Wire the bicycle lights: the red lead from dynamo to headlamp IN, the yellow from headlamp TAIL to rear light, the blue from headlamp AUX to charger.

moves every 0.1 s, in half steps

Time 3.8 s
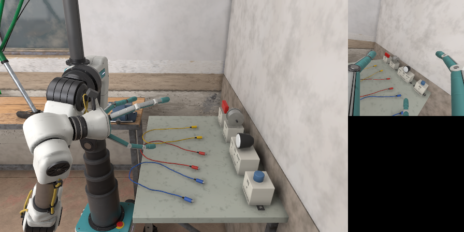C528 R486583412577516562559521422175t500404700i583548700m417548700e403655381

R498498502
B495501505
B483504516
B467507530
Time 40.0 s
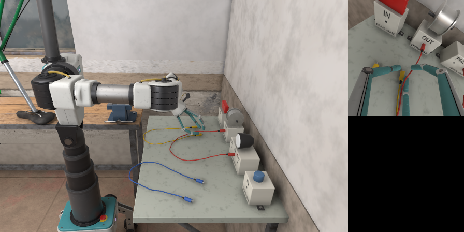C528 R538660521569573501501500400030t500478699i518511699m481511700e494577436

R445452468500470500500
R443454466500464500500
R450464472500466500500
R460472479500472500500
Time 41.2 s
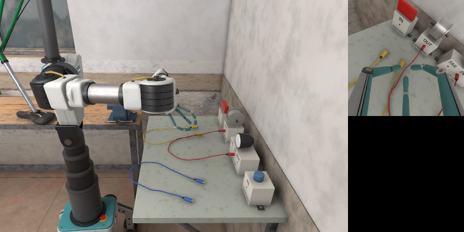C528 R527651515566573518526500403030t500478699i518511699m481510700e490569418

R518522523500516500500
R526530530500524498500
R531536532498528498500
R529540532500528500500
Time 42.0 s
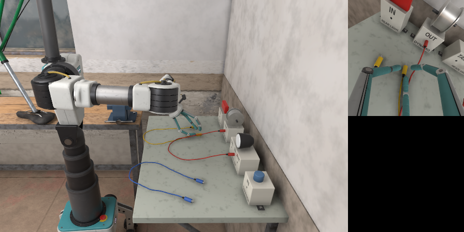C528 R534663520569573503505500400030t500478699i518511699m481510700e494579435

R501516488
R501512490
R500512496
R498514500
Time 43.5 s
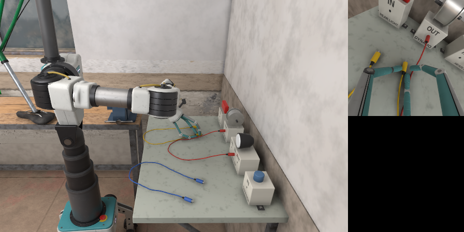C528 R534668519569573503505500400017t500482699i515509699m494508697e493582434

R502514502t500504500i496498500m498498502
Rt500504500i496498500m496498503
R502510502t500504500i496497500m495498503
Rt500499500i496497500m496497503e500500502
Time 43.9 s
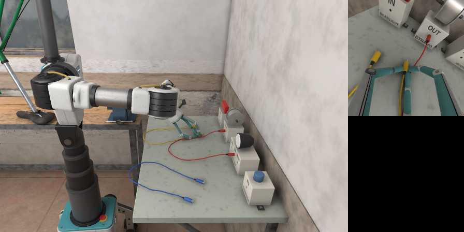C528 R534668519569572504505500400010t500485699i510506699m498507697e493582434

Ri496497500m492499503
R502510500i496498500
Rt500502499i496498498m496497501
Rt500510497i487493494m506492497
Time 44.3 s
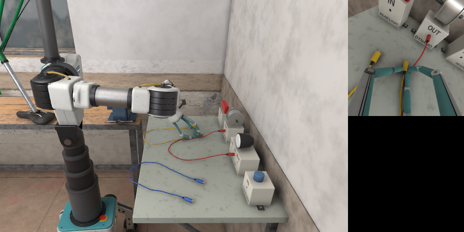C528 R535668519569572503505500400009t500484699i509505699m498506696e494582435

Rt500518494i478487489m515486493
R500502500t500520493i475486488m518485491
R500486500
R500464500498502500500
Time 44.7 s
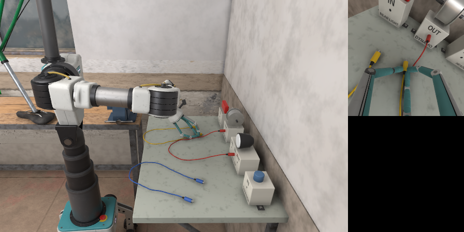C528 R535668519569573503505500400006t500486698i508504699m499505697e493581434

R500438502t500516495i480489491m514488493
R501420492500506500500t500513496i483491492m510490494
R512410471500510500500
R525422440500514500500
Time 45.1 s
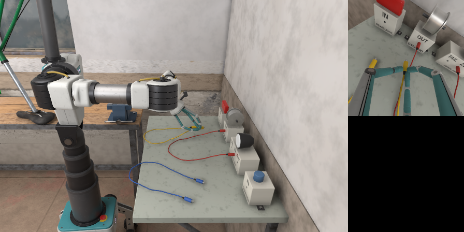C528 R536655516569573501501500400006t500486698i507504699m499505697e493575432

R539444411500518500500
R547470390500520500500
R553488381500520500500
R555498379498520500500e475494418
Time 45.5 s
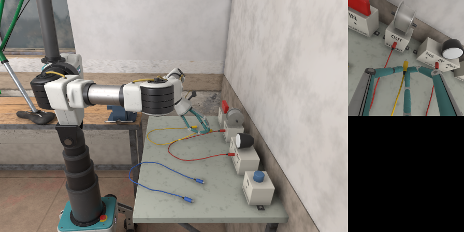C528 R545650497568573493490500401006t500486698i507504699m499505697e490571418

R557506383498520498500e474498422
R554520401498516498500e479508443
R551536430500512498500e487522465
R545544460500508500500
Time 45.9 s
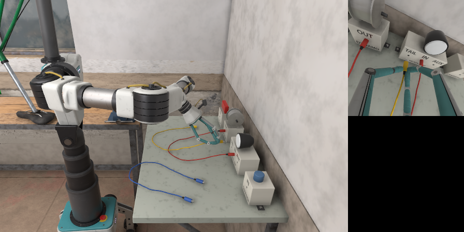C528 R554654480568572486481500402006t500486698i507504699m499505697e487572408

R539538485
R528524498
R514510503
hold
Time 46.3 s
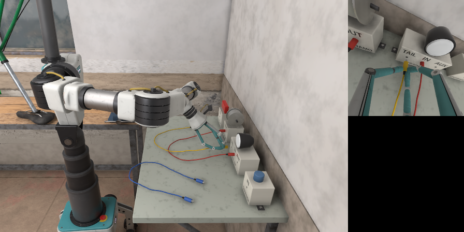C528 R559658478567573486479500402006t500486698i507504699m499505697e487575409

hold
hold
R502498502500502500500
R506498504500504500500
R508498503
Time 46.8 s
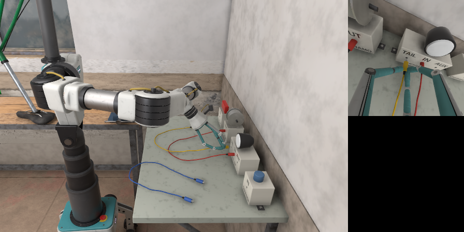C528 R560659479567573485478500402006t500486698i507504699m499505697e487575409

R508498503
R508498501
R510498501
R510498501
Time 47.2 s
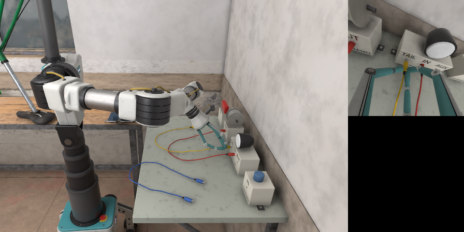C528 R562659479567573484478500403006t500486698i507505699m498505697e488575410

R510496501
R512496501t500514495i482488491m514488493
R514496501t500516494i480486490m517486491
Rt500518494i478485489m520485490
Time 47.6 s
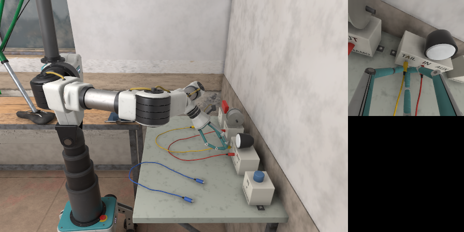C528 R563659479567573484478500402005t500487698i506505698m498506697e488575410

R510498499i478485488m519485490
hold
hold
R512498501
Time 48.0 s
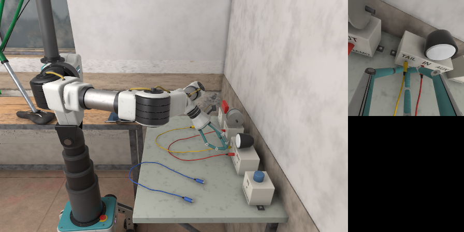C528 R563659478567573485478500402005t500487698i506505698m498506697e488575410

R516498501
R518498501
R520498500
hold
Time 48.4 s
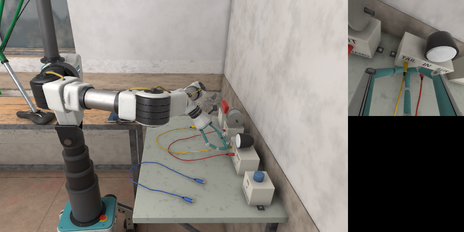C528 R564659479567573485478500402005t500487697i506505698m497506697e488576411

R514498499
hold
hold
R514498499
R516498501
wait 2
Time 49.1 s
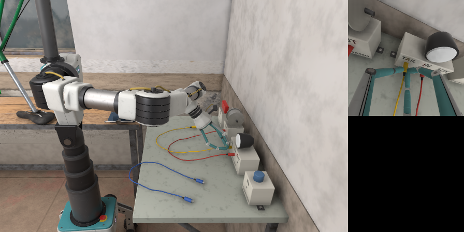C528 R564659479566573485478500402005t500488697i505506698m497507697e488576411

hold
R508498499
R500498498
R496498498
R494496498t500517494i478485489
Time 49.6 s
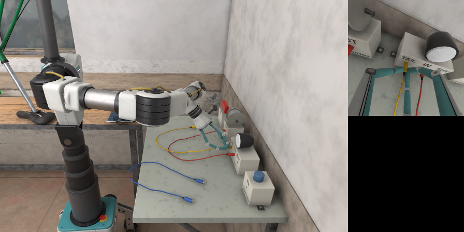C528 R564659479567573485478500402005t500487698i505505698m497506697e488576411

R494496500
hold
Rt500512497i485491493m511489495
hold
Rt500512496m512488494
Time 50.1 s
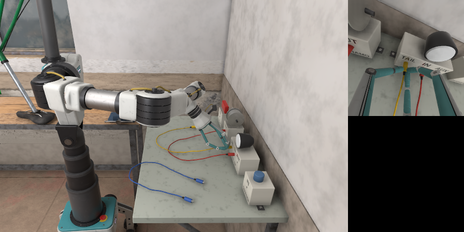C528 R564658479567573485478500403005t500486698i506505699m497506698e488575410

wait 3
R496498502
hold
hold
Rt500506498i492496497m506494497
R498498502t500500501i499500500m500500501
Rt500499500i501500500m499501500
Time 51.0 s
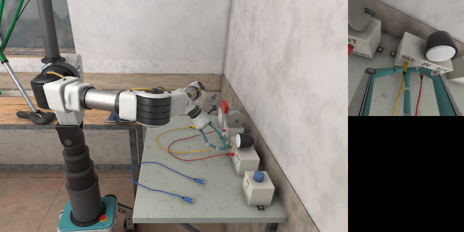C528 R564658479567573484478500403007t500485699i507505699m497506698e488575410

Rt500499500i501501500m498501500
Rt500498499i502501499m498501499
Rt500498500m497501500
Rt500492500i509505500m489504501
Rt500494501i509505501m488504502
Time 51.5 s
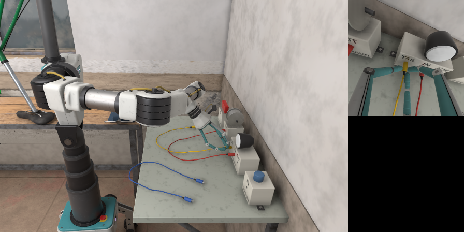C528 R564658479567573485478500403016t500481699i510507699m492508698e488575410

Ri508504501
Rt500501501m495501501
R494490502t500502500
R488478503
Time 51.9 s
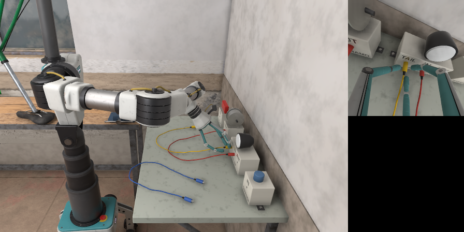C528 R564658479567573484478500403030t500478700i518511700m482511700e488575410

R477464508
R461452519
R447452542500498500500
R436460573500496500500e513476541
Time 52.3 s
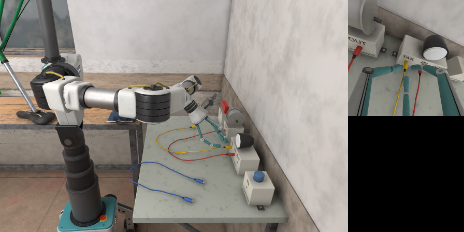C528 R558652481567572485478500402029t500479699i518511700m482511700e488572410

R428476598498494500500
R424486610498492500500
R425494616500490500500
R425498616500490500500
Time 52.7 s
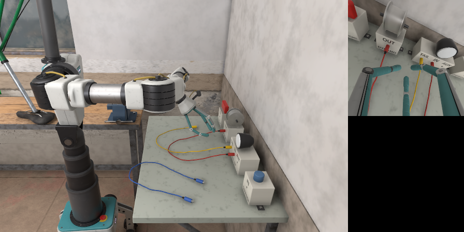C528 R546649499568572488483500402029t500479699i518511700m482511700e491570423

R425502616500490500500
R427504618500490498500
R427508618500490498500
R429514614500490500500
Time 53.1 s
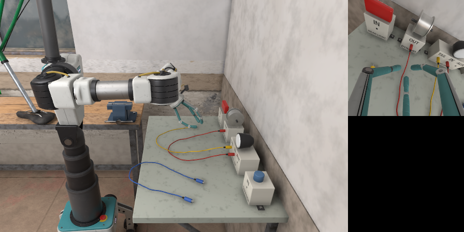C528 R534650519569572492488500401029t500479699i518511700m482511700e494572441

R434522604500492500500
R445532589500494500500
R457538568
R470536547
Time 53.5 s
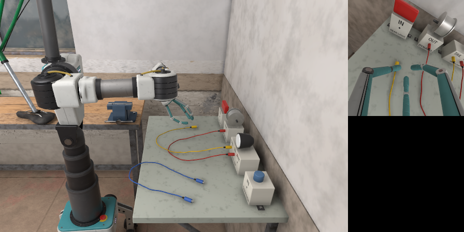C528 R525654534569572494492499400029t500479699i518511700m482511700e493576457

R482526529500498500500
R489514515
hold
hold
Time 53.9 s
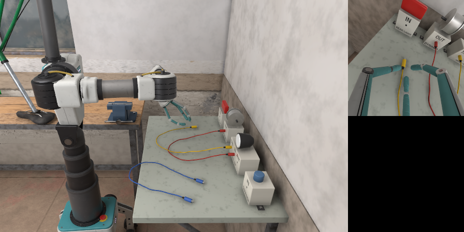C528 R522658539569572495493499400029t500479699i518511700m482511700e493579461

hold
R506502502500498500500
R516506501500494500500
R532512497500490500500
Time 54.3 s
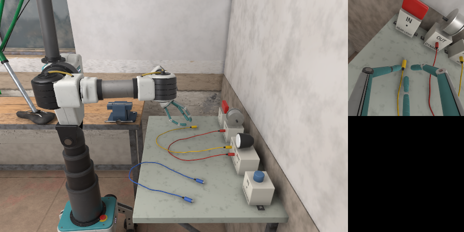C528 R523659539569572496494499400029t500479699i518511700m482511700e493579460

R540520497500488500500
R534530495500490500500
R522538498
R508538499
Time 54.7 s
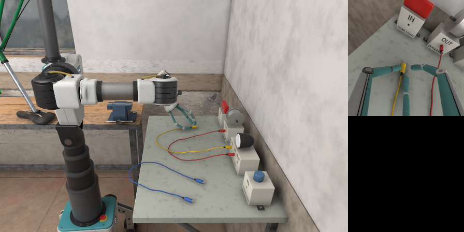C528 R530665539569572500500499400029t500479699i518511700m482511700e493581456

R502530502
R498518502m498500500
Rm493500502
Rm490500503
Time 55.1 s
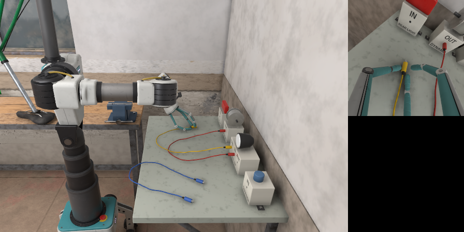C528 R529667539569572500500499400025t500479699i518511700m490510696e493583457

Rm487500504
Rm485501504
Rm483501505
R500508502t500504500i496497500m495497504
R500512502m496497503
R502516502t500504500i496497500m498497502
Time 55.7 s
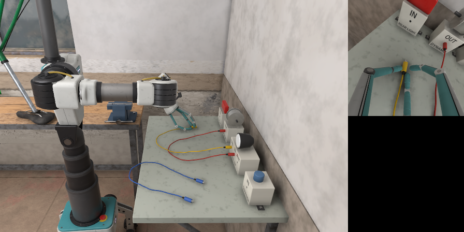C528 R529668539569572500500499400017t500482699i515508700m495508697e493583457

R502514502t500504500i496497500m498497502
R500512502t500504500i496498500m496497503
Rt500499500i495498500m496497503
R500510500t500499500i495498500m491500503
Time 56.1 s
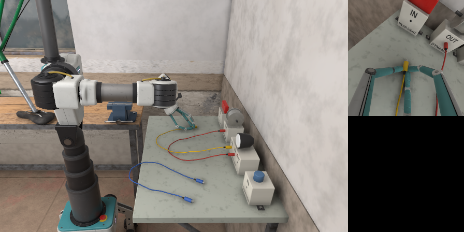C528 R530668539569572500500500400010t500484699i510506700m498506697e493584457

Ri496497500
R498510500i495497500
Rt500503499i494497497m498496501
Rt500510497i485492493m507491497
Rt500518494i477487488m516486492
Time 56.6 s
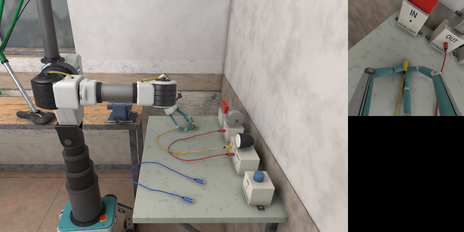C528 R530668539569572500500500400007t500484699i508504700m499505697e493584457

R498504500t500520492i475486487m518485490
R498490500t500519493
R502472502
R511450509500504500500
